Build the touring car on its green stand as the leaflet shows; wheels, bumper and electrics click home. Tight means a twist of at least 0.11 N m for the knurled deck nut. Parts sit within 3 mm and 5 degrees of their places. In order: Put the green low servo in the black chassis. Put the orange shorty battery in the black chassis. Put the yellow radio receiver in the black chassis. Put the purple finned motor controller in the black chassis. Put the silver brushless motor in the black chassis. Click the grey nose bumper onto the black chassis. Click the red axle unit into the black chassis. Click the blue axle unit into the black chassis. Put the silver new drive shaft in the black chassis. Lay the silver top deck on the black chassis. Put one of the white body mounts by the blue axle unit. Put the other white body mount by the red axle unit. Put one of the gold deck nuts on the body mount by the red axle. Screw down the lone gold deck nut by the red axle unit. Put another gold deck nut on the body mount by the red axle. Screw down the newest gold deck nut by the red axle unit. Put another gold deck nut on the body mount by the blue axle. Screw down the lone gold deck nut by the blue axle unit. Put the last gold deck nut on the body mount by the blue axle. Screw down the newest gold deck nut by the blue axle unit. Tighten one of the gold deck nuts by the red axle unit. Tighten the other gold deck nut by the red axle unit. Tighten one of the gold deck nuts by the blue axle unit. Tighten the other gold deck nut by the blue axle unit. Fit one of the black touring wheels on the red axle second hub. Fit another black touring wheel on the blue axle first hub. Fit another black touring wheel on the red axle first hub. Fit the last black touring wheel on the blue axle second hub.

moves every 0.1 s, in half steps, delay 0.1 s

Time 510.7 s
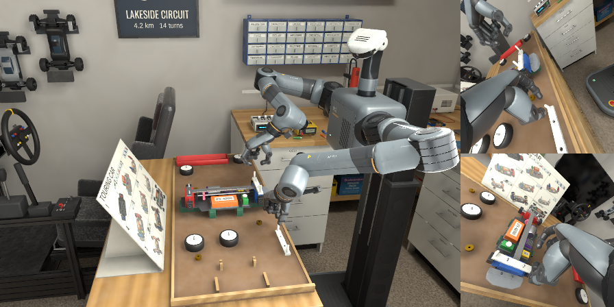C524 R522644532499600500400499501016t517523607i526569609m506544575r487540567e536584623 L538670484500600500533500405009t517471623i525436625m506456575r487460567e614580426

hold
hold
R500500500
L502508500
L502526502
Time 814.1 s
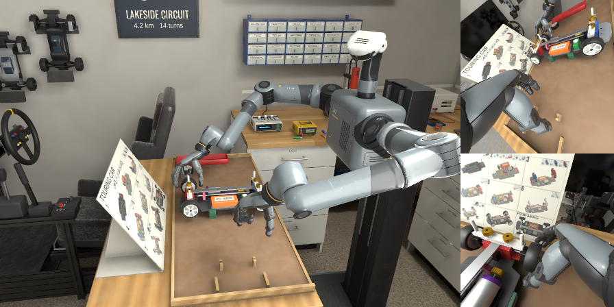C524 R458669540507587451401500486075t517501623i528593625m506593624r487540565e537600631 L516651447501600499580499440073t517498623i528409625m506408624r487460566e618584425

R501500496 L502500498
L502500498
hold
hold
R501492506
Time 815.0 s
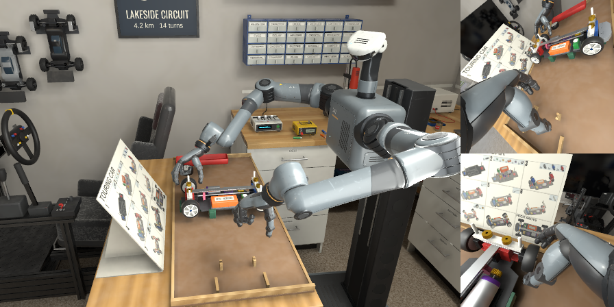C524 R458666541507587451401500486073t517502623i528591625m506592625r487540566e538597633 L517651447501600499580499440073t517498623i528409625m506408624r487460566e618583426

R486476571496494499500e517460528
R482492600494492499500e521480539
R476502620494490499500
R476512628495488497500
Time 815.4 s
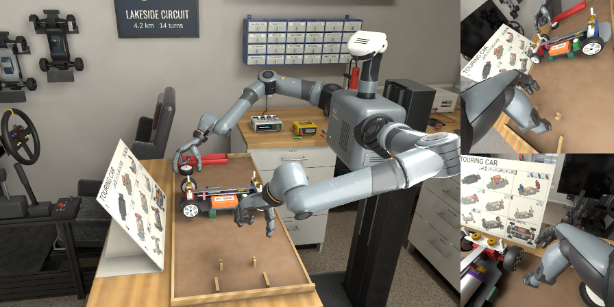C524 R454661559510585449402500481073t517502623i528591625m506592625r487540566e543590641 L517651447501600499580499440073t517498623i528409625m506408624r487460566e618583426

R478516628495486497500
R480522618494488499500
R481528602496490499500
R488532569498492500500
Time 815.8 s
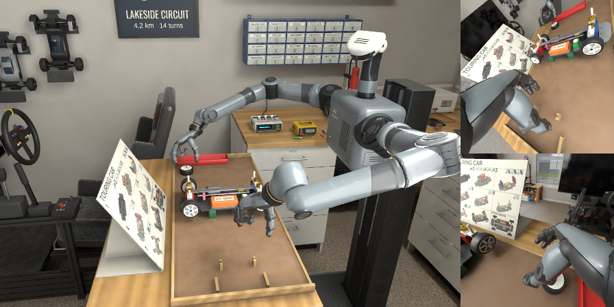C524 R449664583515583446403500474073t517502623i528591625m506592625r487540566e546600648 L517651447501600499580499440073t517498623i528409625m506408624r487460566e618583426

R492530537498496500500e496522491
R497520514
hold
hold
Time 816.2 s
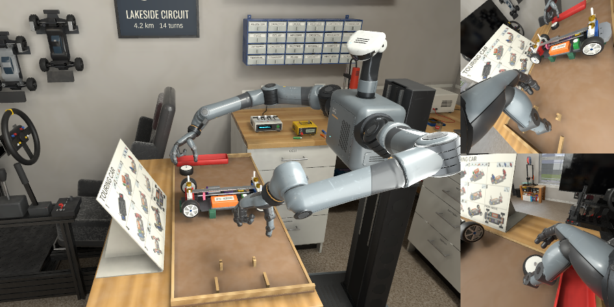C524 R448670593517582445404500471073t517502623i528591625m506592625r487540566e546606647 L517651447501600499580499440073t517498623i528409625m506408624r487460566e618583426

hold
R500514500
R500530498
R502536498
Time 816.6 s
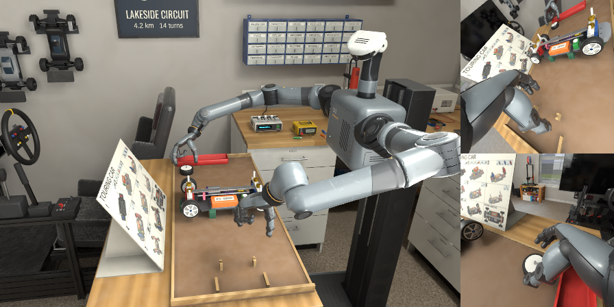C524 R448672593517582446404500471073t517502623i528591625m506592625r487540566e546607647 L517651447501600499580499440073t517498623i528409625m506408624r487460566e618583425

R500534500
R500528500
R502524500
R500512500
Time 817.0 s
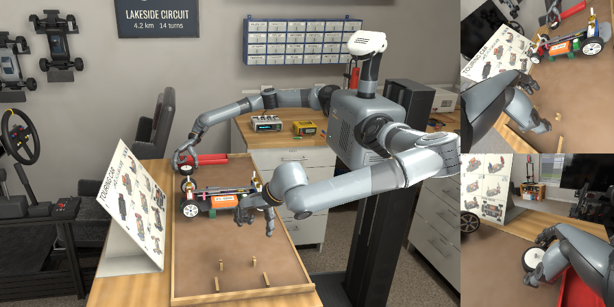C524 R448679593517582445404500471073t517502623i528591625m506592625r487540566e545611645 L517651447501600499580499440073t517498623i528409625m506408624r487460566e618583425

R500504500
hold
Rt500504500i500497500m500497500
Rt500510500i499491500m500491500
Rt500505500i500498500m500495500
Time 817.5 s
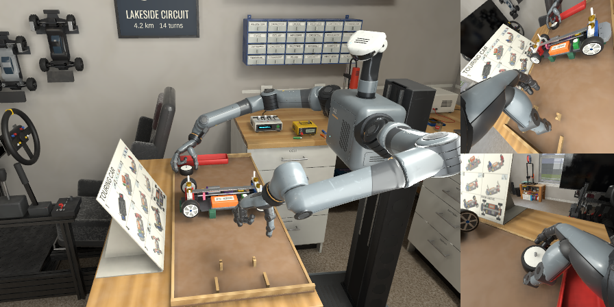C524 R448679593517582445404500471070t517504623i527589625m506591625r487540566e545612645 L517651447501600499580499440073t517498623i528409625m506408624r487460566e618583425

Rt500506500i500497500r500500499
Rt500512500i500495500m500495500r500500497
Rt501520499i499490500m500491499
Ri499490500m500490499r500500497
